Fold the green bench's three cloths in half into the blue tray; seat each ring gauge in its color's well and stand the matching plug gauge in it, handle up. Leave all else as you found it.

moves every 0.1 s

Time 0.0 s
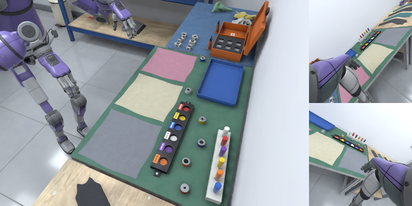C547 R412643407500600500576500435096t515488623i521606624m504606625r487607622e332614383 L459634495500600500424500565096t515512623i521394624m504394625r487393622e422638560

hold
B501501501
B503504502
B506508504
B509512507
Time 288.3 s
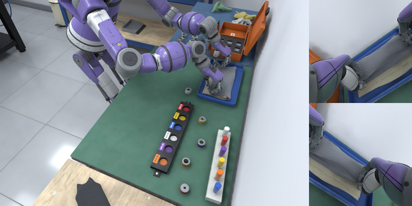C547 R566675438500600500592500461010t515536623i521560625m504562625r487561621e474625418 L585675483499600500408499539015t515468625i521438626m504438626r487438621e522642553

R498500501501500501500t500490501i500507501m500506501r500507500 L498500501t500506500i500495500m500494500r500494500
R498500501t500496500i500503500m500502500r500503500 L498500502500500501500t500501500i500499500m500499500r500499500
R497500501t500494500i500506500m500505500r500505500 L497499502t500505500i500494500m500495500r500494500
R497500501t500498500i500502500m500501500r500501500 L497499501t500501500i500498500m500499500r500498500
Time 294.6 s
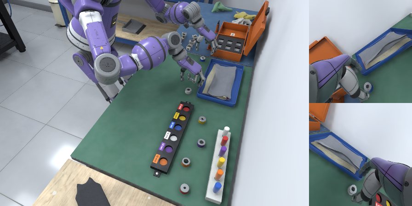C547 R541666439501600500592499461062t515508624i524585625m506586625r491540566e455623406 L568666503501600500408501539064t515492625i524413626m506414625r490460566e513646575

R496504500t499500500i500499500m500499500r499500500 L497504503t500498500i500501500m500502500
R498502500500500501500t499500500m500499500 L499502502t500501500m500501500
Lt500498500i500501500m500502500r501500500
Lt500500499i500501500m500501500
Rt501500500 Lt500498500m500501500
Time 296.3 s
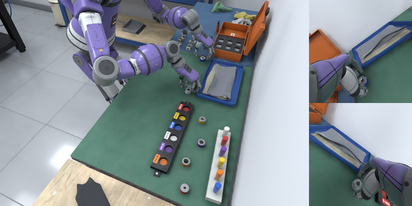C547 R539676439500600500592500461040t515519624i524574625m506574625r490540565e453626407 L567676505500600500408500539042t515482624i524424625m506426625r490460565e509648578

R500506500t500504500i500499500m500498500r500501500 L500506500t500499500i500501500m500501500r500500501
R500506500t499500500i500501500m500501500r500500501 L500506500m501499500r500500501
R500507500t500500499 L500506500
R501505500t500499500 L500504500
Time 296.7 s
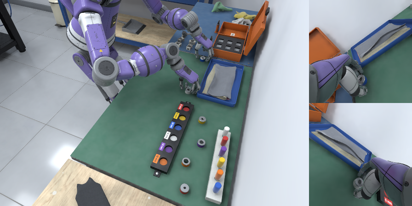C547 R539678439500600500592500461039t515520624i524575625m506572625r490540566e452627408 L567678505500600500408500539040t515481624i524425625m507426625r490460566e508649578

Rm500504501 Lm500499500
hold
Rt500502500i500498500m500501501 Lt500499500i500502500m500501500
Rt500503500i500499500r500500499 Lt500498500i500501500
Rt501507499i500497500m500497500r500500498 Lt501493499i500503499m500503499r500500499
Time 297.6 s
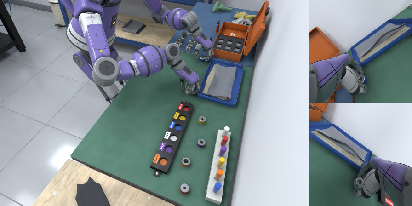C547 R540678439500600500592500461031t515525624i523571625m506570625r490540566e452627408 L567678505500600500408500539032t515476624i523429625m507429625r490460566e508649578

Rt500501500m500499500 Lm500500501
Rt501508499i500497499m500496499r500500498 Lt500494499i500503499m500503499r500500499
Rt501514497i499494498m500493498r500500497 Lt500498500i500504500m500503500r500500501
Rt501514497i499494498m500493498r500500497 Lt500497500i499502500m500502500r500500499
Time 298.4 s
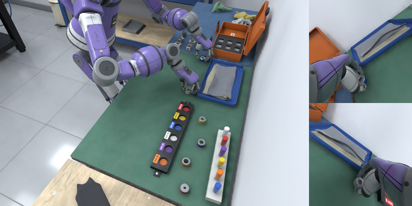C547 R540678439500600500592500461023t516529624i523568625m506567624r490540561e452627408 L567678505500600500408500539024t516471623i523432625m506432625r490460563e508649578

Rt500511497r500501497 Lt500494499i500505499m500506499r500500497
Lr500500497
Li499503499r500499497
Rr500501498 Lt500492498r500499497
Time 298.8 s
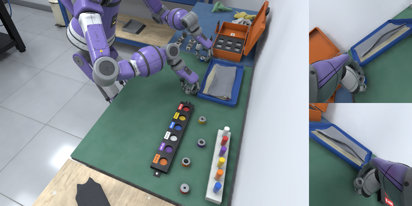C547 R540678439500600500592500461023t515529624i523567625m506567624r490541558e452627408 L567678505500600499408500539024t515472624i524433625m506433625r490459559e508649578

hold
Lm500504498r500499498
Rr500501499
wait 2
R499499500 L500499500
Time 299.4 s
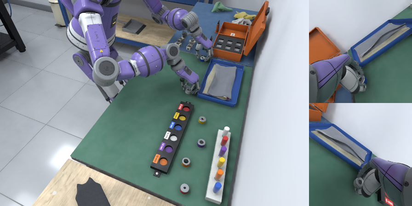C547 R540678439500600500592500461023t515529624i523567625m506567624r490543556e452627408 L567678505500600500408500539024t515472624i523433625m506432625r490458556e508649578

R499498500 L500498500
R500496500 L500496500
R500494500 L500494500
R500492500e501494496 L500492500
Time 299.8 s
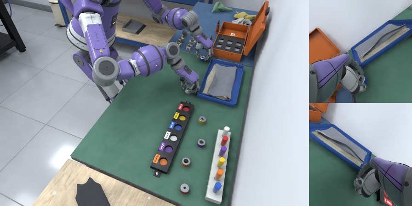C547 R539677439500600500592500461023t515529624i523567625m506567624r490543556e452627408 L567677505500600500408500539024t515472624i523433625m506432625r490458556e508649578

R499490501 L499491500
R500490501 L499490499
R501490502 L500489498t500490497i500504499m500506498r500499499
R503490502 L500489496t500489497i500505499
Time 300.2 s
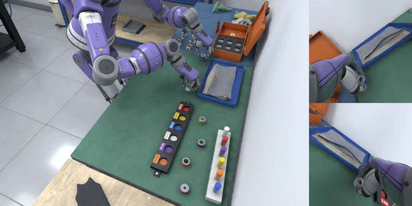C547 R539673439500600500592500461023t515529624i523567625m506567624r490543556e453625407 L567673504500600499408500539024t515471624i523433625m506432625r490457556e510648577

R504489504 L501490495t501488497m500507498
R505489505 L501489493i499506499
R505489505 L501489493t501488497
R505489504 L501490493
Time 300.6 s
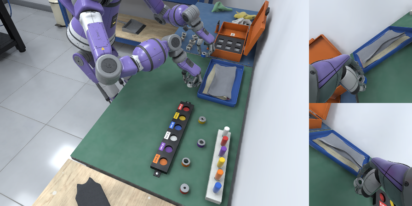C547 R541669441500600500592500461023t515529624i523567625m506567624r490543556e456624407 L567669502500600499408500539023t515471624i524434625m506433625r490457555e512648574

R505490504 L501491494
R504494503 L501494495
R502497502 L501496497
hold
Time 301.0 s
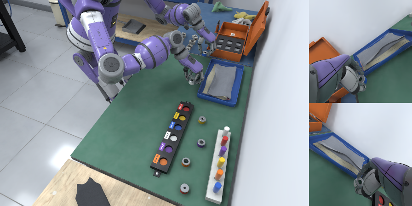C547 R543666442500600500592500461023t515529624i523567625m506567624r490543556e458624408 L567666500500600500408500539023t515471624i524434625m506433625r490457555e514647572

R500499500
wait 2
B500499500
B500497500
B500493500
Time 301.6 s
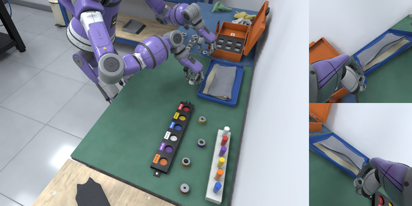C547 R543666442500600500592500461023t515529624i523567625m506567624r490543556e458624408 L567666499500600499408500539023t515471624i524434625m506433625r490457555e513647571

B500490500
B500486500
B501483500
B501479500
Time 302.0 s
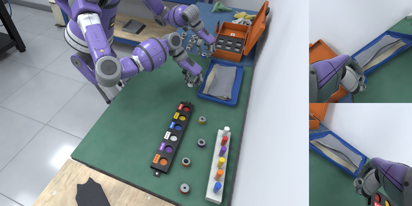C547 R541666437500600500592500461023t515529624i523567625m506567624r490543556e456624403 L565666494500600499408500539023t515471624i524434625m506433625r490457555e511647566

B501476500
B501473500
B501471501
B500469501
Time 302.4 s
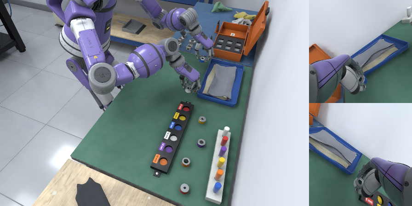C547 R537666428500600500592500461023t515529624i523567625m506567624r490543556e452624392 L562666485500600499408500539023t515471624i524434625m506433625r490457555e507647556

B500467500
B501465500
B501462500
B501461500
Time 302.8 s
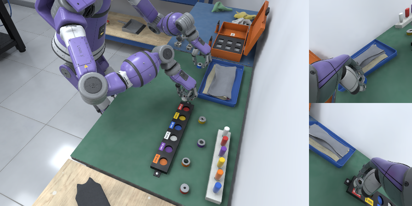C547 R531666413500600500592500461023t515529624i523567625m506567624r490543556e447624379 L556666471500600499408500539023t515471624i524434625m506433625r490457555e502647543

B501460500
L499499500 B501460501
B501460501
B501460500
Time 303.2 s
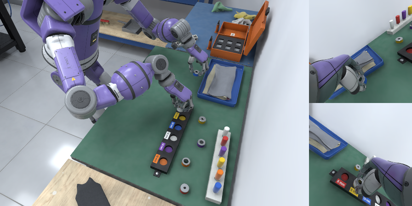C547 R525666397500600500592500461023t515529624i523567625m506567624r490543556e440624363 L549666455500600500408500539023t515471624i524434625m506433625r490457555e495647527

B501460500
B501460500
B501461501
B501463500
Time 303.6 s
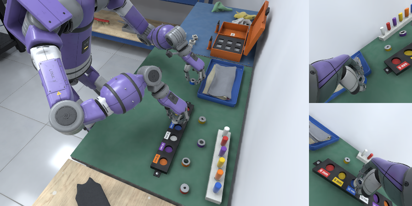C547 R519666382500600500592500461023t515529624i523567625m506567624r490543556e434624348 L543666439500600500408500539023t515471624i524434625m506433625r490457555e489647511

B501465500
B501466500
B501468501
B501471501
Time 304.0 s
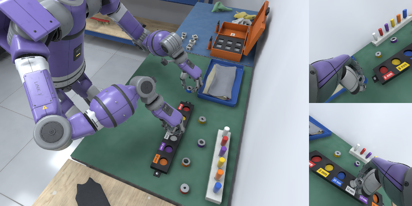C547 R513666369500600500592500461023t515529624i523567625m506567624r490543556e429624334 L538666426500600500408500539023t515471624i524434625m506433625r490457555e484647498

B501474500
B500477500
B500479500
B500483500
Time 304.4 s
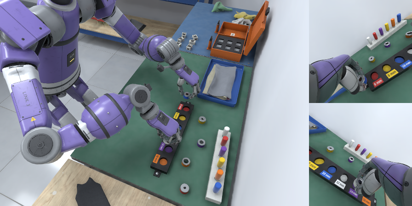C547 R510666359500600500592500461023t515529624i523567625m506567624r490543556e425624325 L534666417500600500408500538023t515471624i524434625m506433625r490457555e480647489

B501486500
B501490500
B500493500
B500496500
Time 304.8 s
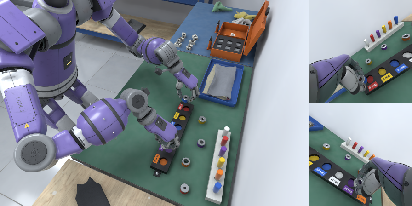C547 R508666355500600500592500461023t515529624i523567625m506567624r490543556e424624320 L532666412500600500408500539023t515471624i524434625m506433625r490457555e478647484

hold
hold
R502500502
R503500505
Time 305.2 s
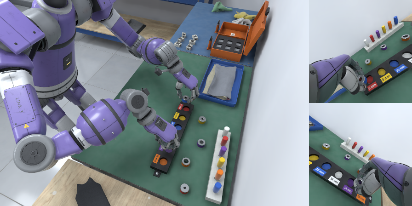C547 R508666355500600500592500461023t515529624i523567625m506567624r490543556e424624320 L532666412500600500408500539023t515471624i524434625m506433625r490457555e478647484

R505501509
R508501513
R510502517
R511502518
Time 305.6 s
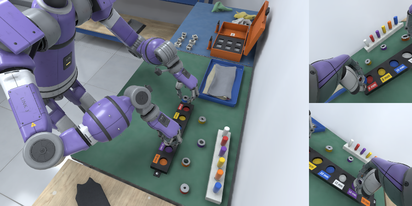C547 R511666360500600500592500461023t515529624i523567625m506567624r490543556e428626324 L532666412500600500408500538023t515471624i524434625m506433625r490457555e478647484

R511502518i500495499m499494498
R510502516
R508504513
R506505510
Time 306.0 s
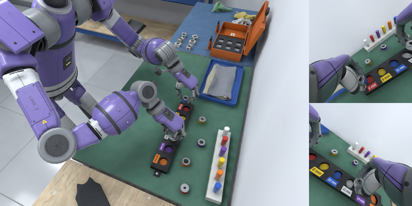C547 R515668367500600500592500461022t515530624i524567625m506567624r490543556e434628329 L532666412500600500408500538023t515471624i524434625m506433625r490457555e478647484

R504505507
R503504504
R502503503
hold
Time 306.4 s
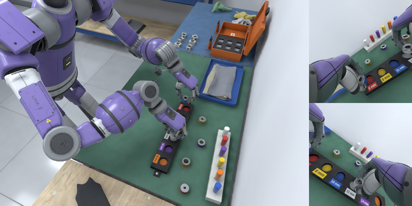C547 R517669369500600500592500461022t515530624i524567625m505567624r490543556e435629331 L532666412500600500408500539023t515471624i524434625m506433625r490457555e478647484

hold
R500500500 Lt502487497
hold
hold
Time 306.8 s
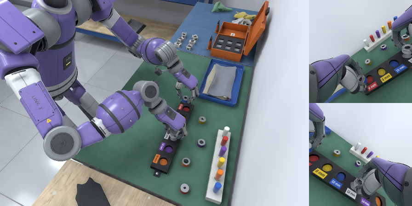C547 R517670369500600500592500461022t515530624i524567625m505567624r490543556e435629331 L532666412500600500408500539023t516471624i524434625m506433625r490457555e478647484

R500503501
R500506501
R501508502
R501508501
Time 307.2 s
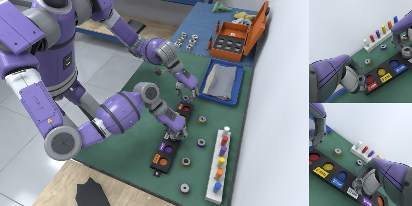C547 R517672370500600500592500461022t515530624i524567625m505567624r490543556e435630332 L532666412500600500408500539023t516471624i524434625m506433625r490457555e478647484

R500506501e500499500
R500504500
R500502500
R500503500
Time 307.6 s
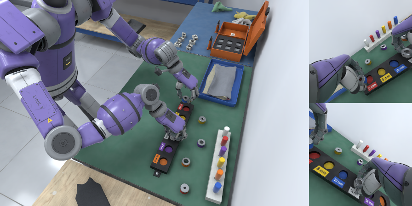C547 R517674370500600500592500461022t515530624i524567625m505567624r490543556e435630332 L532666412500600500408500539023t516471624i524434625m506433625r490457555e478647484

R500503500
R500503500
R500502500
R500502500
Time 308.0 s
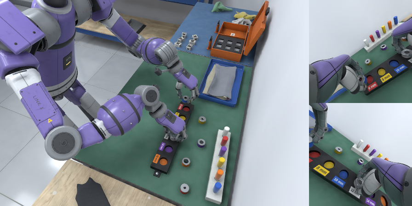C547 R517675370500600500592500461022t515530624i524567625m505567624r490543556e435630332 L532666412500600500408500539023t516471624i524434625m506433625r490457555e478647484

R500503500
hold
R499503500t501512497 Lt500487496
hold
hold
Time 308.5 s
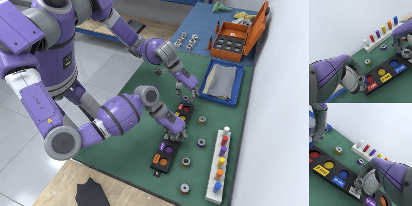C547 R517675370500600500592500461022t515530624i524567625m505567624r490543556e435630332 L532666412500600499408500539023t515471624i524434625m506432625r490457555e478647484

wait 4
R500502500
hold
Rt501506498i499497499m500497499
R499501500t500501500i500501500m500499500
Rt500499500m500501500
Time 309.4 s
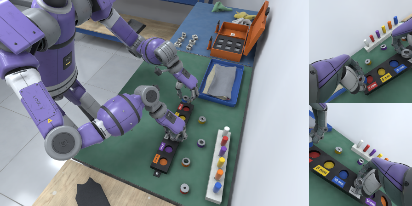C547 R517675370500600500592500461023t515529624i524567625m505567625r490543556e435630332 L532666412500600500408500539023t515471624i524434625m506432625r490457555e478647484

Rt500498500i500502500m500502500
Rt500499500i500501500m500501500
Rt500499500i500501500m500501500
R500501500t500496500i500504500m500503500
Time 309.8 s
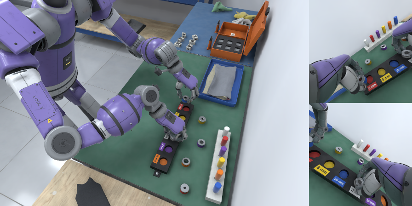C547 R517675370500600500592500461026t515528624i524569625m505569625r490543556e435630332 L532666412500600499408500539023t515471624i524434625m506432625r490457555e478647484

Rt500495500
Ri500505500
Rt500496501
Rt500493501i500505501m500503500r500499503
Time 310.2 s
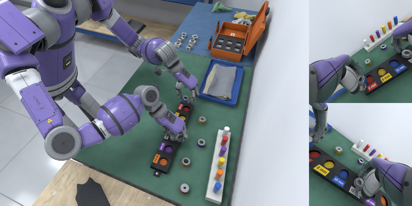C547 R517675370500600500592500461034t515524624i524574625m505572625r490543556e435630332 L532666412500600499408500539023t515471624i524434625m506432625r490457555e478647484

Rt500492501i500505501r500499505
Rt500491501i500503501r500499506
R500500500t500493500m501501500r500499506
R500498500r500499505
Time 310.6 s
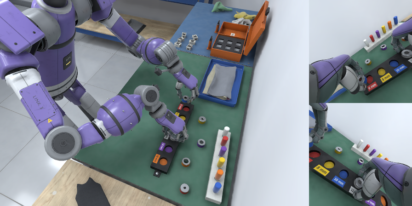C547 R517675370500600500592500461046t515515624i524577626m506575625r490541563e435630332 L532666412500600500408500539023t515471624i524434625m506432625r490457555e478647484

R500495500t500497500i500498499
R500491500t500503500
R500490500t500504500i500498500
R501490499t500504500r500500501
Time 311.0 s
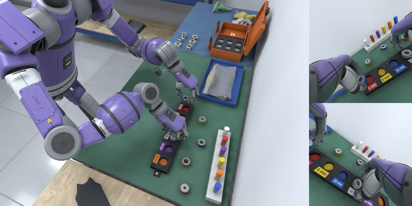C547 R517672370500600500592500461043t515517624i524575625m506575625r490541565e435630332 L532666412500600499408500539023t515471624i524434625m506432625r490457555e478647484

R501491497
R502491495
R502492491
R503493488
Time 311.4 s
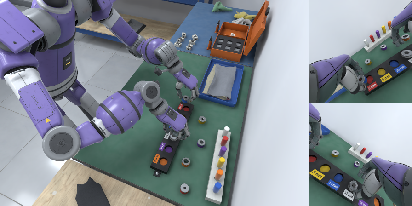C547 R518669367500600500592500461042t515518624i524575626m506575625r490541566e435628330 L532666412500600499408500539023t515471624i524434625m506432625r490457555e478647484

R504494485
R505495485
R504495486
R503496489
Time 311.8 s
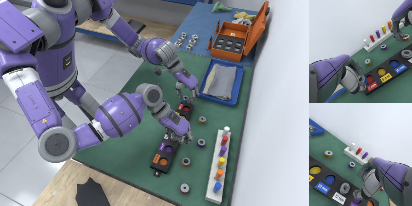C547 R520666361500600500592500461042t515518624i524575626m506575625r490541566e435626328 L532666412500600499408500539023t515471624i524434625m506432625r490457555e478647484

R502497493
R501499496
hold
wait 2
R501501499
